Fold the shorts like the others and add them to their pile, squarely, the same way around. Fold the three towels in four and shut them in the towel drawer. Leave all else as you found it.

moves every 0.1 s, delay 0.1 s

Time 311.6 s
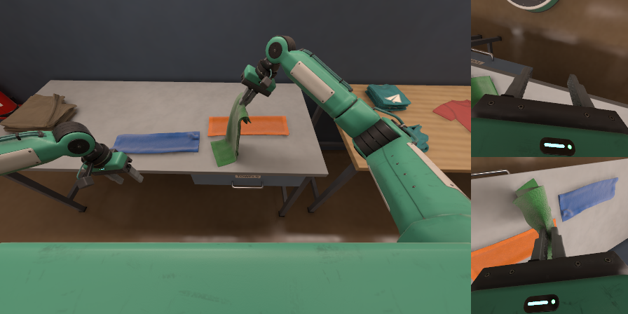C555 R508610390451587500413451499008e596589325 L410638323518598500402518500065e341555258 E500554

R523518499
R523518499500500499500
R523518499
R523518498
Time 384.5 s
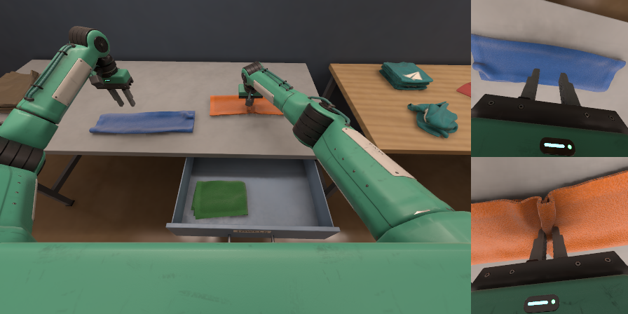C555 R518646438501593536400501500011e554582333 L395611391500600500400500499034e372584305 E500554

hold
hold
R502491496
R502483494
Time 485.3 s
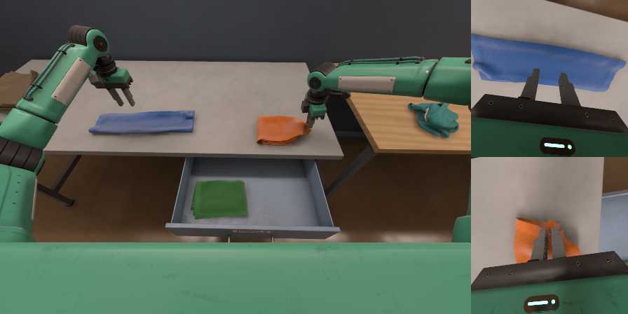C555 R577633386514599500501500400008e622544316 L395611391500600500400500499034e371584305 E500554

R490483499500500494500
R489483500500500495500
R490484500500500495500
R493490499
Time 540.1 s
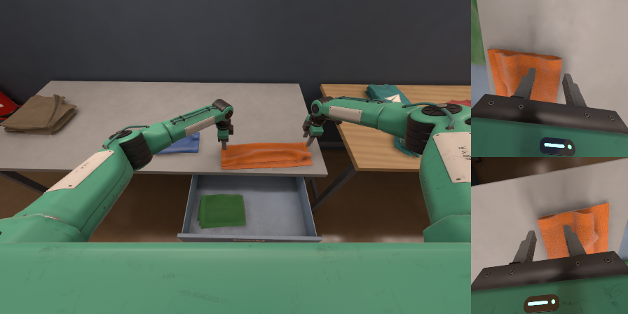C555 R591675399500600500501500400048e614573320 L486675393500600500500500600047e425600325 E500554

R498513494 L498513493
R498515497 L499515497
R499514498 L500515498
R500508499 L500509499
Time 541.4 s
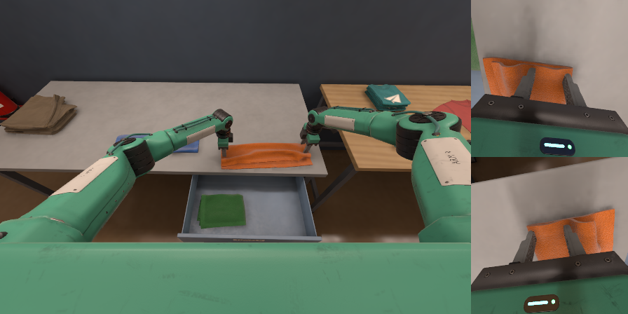C555 R590684397500600500500500400048e612579320 L486684391500600500499500600047e426605323 E500554

R499502499
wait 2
R499502499500500500490 L499502499500500500490
R499502499500500500490 L499502499500500500490
R499502499500500500496 L499502499500500500492
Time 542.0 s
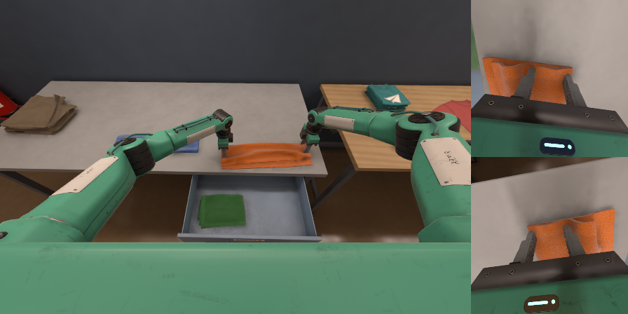C555 R590684397500600500500500400038e612579321 L486684391500600500499500600041e426605323 E500554

hold
hold
R500503498 L499503499
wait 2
R499503498500500500490 L499503498500500500490
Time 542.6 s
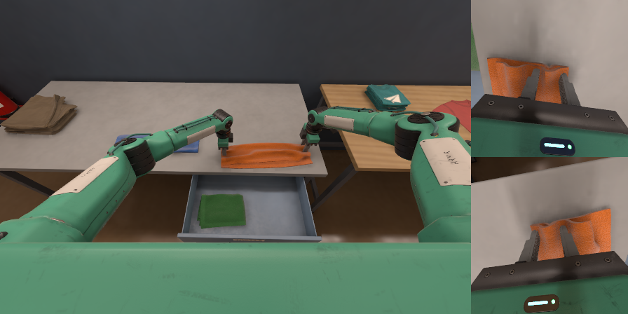C555 R591684397500600500500500400035e612579321 L486684391500600500499500600034e426605323 E500554

hold
R500503498500500500497 L499502499
hold
L499503499
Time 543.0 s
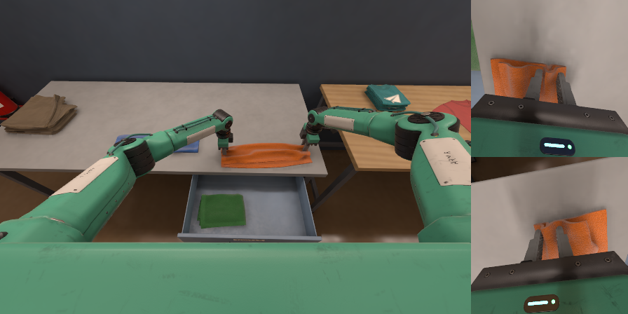C555 R590684397500600500500500400023e612579321 L486684391500600500499500600024e426605323 E500554

R500502498
hold
hold
R500503499500500500490 L499503499500500500490
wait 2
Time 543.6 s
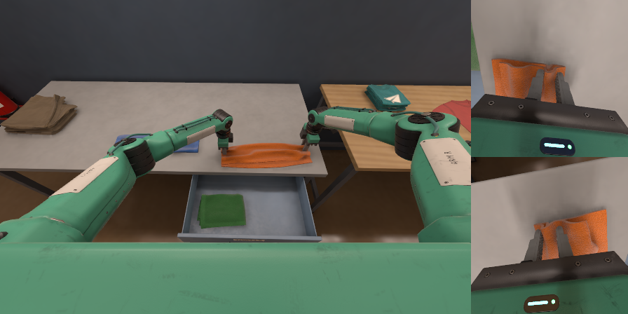C555 R591684397500600500500500400015e612580321 L486684391500600500499500600016e426605323 E500554

L499503498500500500495
hold
R499502498500500499497
hold
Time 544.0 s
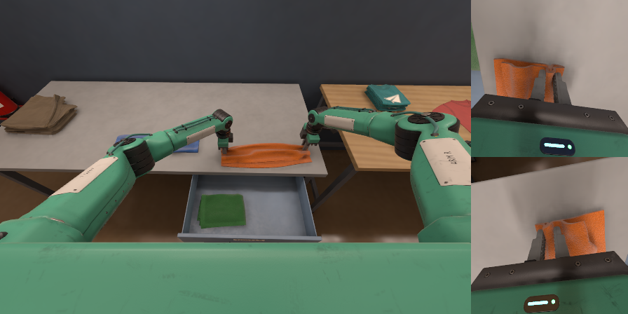C555 R590684397500600500500500400015e612579321 L486684391501600500499500600014e426605323 E500554

hold
R500503499500500500493 L498503499499500500493
R500503499500500500493 L499503499499500500493
R499503498500500500494 L498504498500500501495
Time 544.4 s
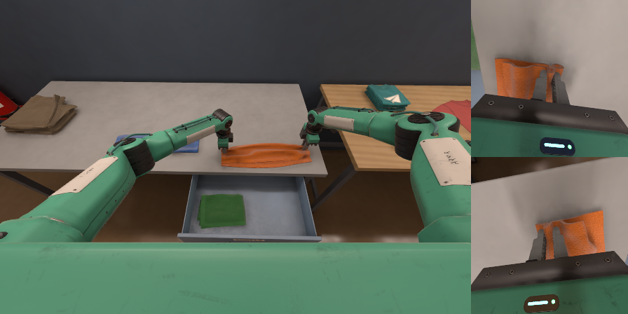C555 R590684397500600500500500400012e612579321 L486684391501600500499500600009e426605323 E500554

R499502498500500500494 L498503499500500501495
R500502499500499500495 L498502499
hold
R499502499500500500500
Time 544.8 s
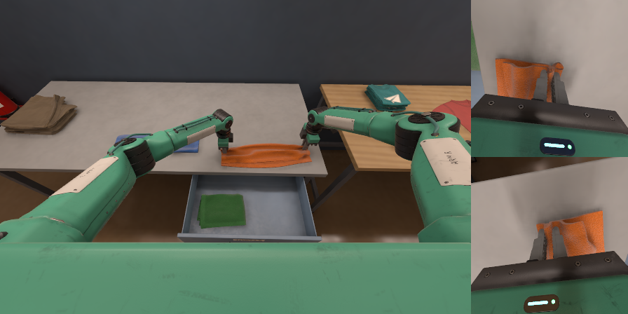C555 R590684397500600500501500400010e612579321 L486684391500600500499500600008e426605323 E500554

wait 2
R500492498 L497492497
R500481497 L497481496
R500474496 L497475496
R500472494 L498474495
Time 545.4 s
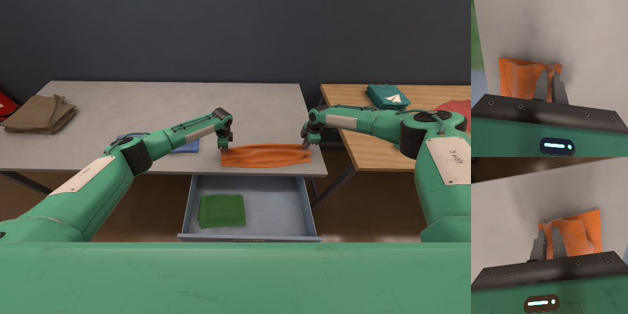C555 R590681396500600500501500400010e614577319 L485681390500600500499500600008e423604322 E500554

R500473493 L498475493
R500475492e507485499 L498475493
R499475491 L498476493
R499475489 L498476492
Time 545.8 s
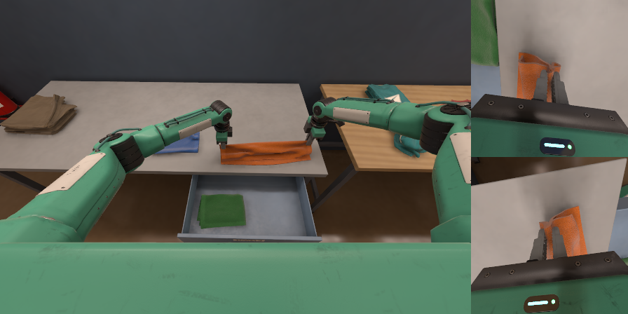C555 R591669393500600501501501400010e622567316 L485668387500600500499500600008e417600324 E500554

R500476487 L499477490
R500477485 L499477489
R499477484 L498478489
R499479483e510486492 L499479489e494492502
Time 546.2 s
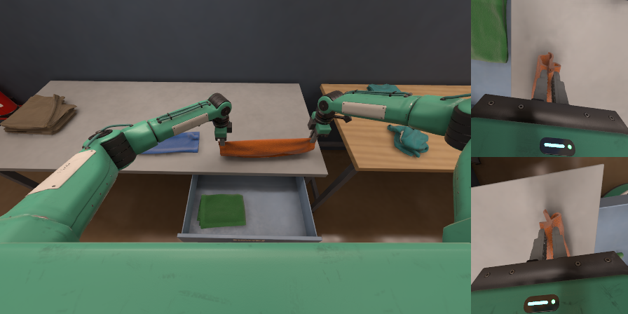C555 R591660389500600501501501400010e627562313 L485660384500600500499500600008e414597324 E500554

R499480483 L499481487e493491502
R500481482 L499482486
R499482481 L499483484
R500483479 L498483484
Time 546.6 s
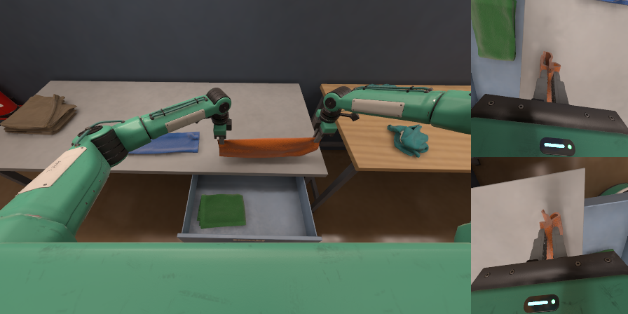C555 R591651381500600501501501400010e634555307 L485651378500600500499500600008e408594324 E500554

R500484478 L498484482
R499485479 L499486483
R499490486 L499491489
hold
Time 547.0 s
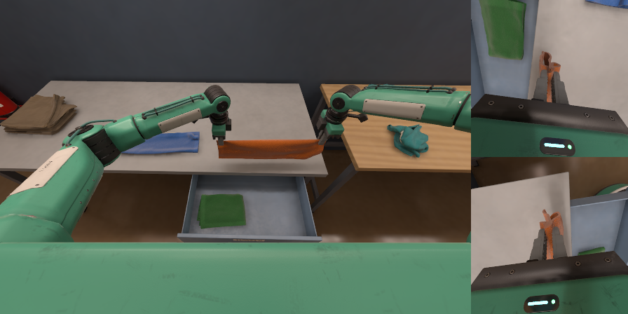C555 R591645373500600501501501400010e638553302 L485645372500600500499500600008e405593323 E500554

L499500499
hold
hold
hold
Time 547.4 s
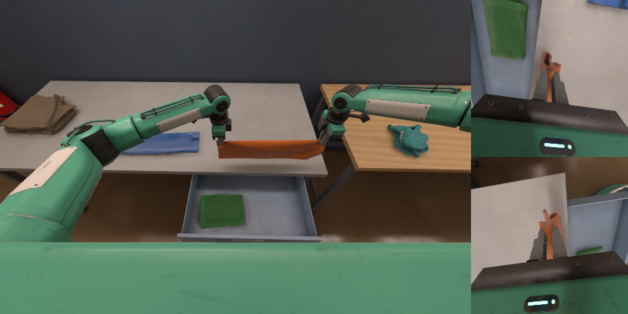C555 R591645372500600500501500400010e639552301 L485645371500600500499500600008e405593323 E500554

hold
hold
hold
hold
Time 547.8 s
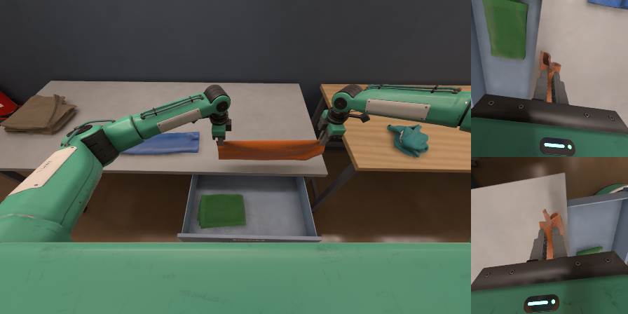C555 R591644372500600500501500400010e639552301 L485644372500600500499500600008e405593323 E500554

hold
hold
hold
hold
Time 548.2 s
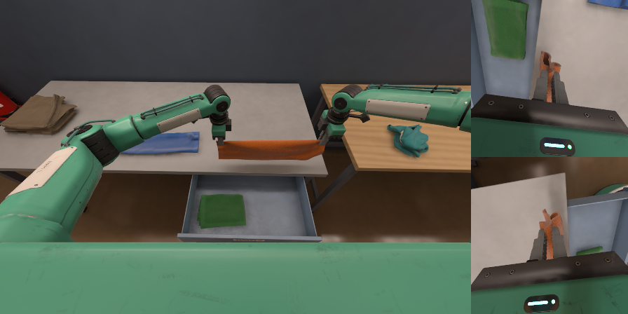C555 R591644372500600500501500400010e639552301 L485645372500600500499500600008e405593323 E500554

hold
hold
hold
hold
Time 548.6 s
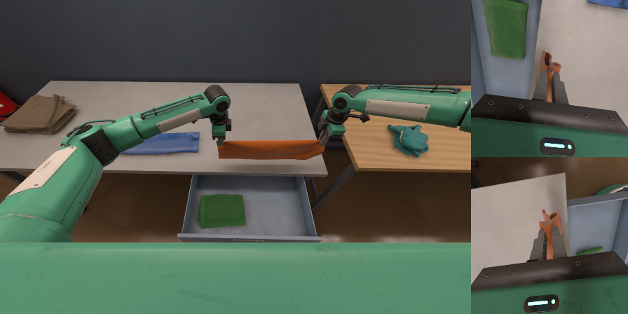C555 R591644372500600500501500400010e639552301 L485645372500600500499500600008e405593323 E500554

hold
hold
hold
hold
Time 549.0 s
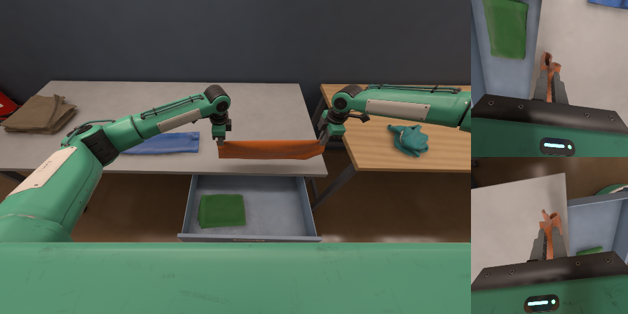C555 R591644372500600500501500400010e639552301 L485645372500600500499500600008e405593323 E500554

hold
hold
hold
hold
R497499499500500500509
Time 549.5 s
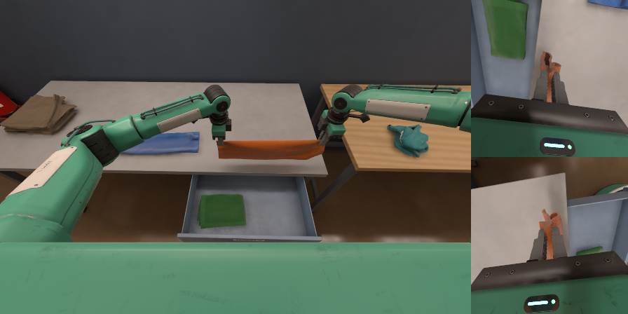C555 R591644372500600500501500400010e639552301 L485645372500600500499500600008e405593323 E500554

R495499499
R495498499500500500509
hold
R499499498500500500509
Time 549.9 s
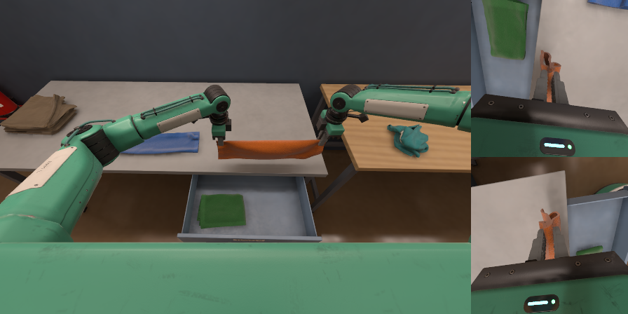C555 R589644372500600500501500400013e639552302 L485645371500600500499500600008e405593323 E500554

R500495498
R499475499500500500509e500488499
R499461500
R499498499 L499498498500500500500
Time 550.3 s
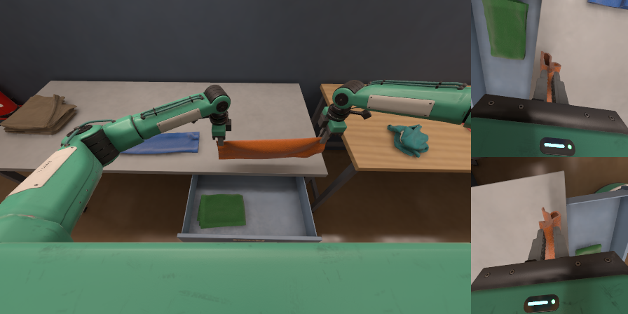C555 R589638372500600500501501400014e639550301 L485645371500600500499500600008e405593323 E500554

R499540498
R500513499e496505505
R499462500e502483496
R499476498e501490498 L498498498
